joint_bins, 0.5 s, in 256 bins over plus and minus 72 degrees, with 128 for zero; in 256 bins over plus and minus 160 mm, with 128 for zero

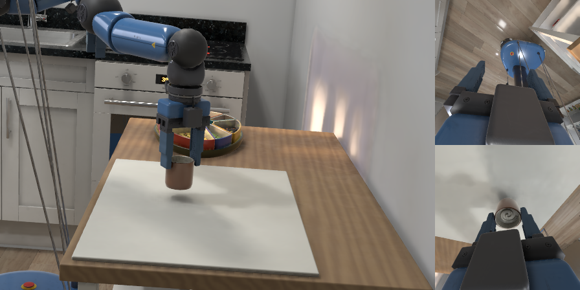R joints 75 23 69 0 -91 8, 208 -694 87, 0 0 -100, -99 -11 0, 55. L joints 5 -20 130 0 -110 -5, 300 234 156, 0 0 -100, 0 -100 0, 94. Torso joints 845. Base. Camera -347 -1961 505, 43 86 -27, 90 -43 8

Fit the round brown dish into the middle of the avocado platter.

128 128 136 128 121 128 123 128 128 128 128 128 128 255 128 128 128 128
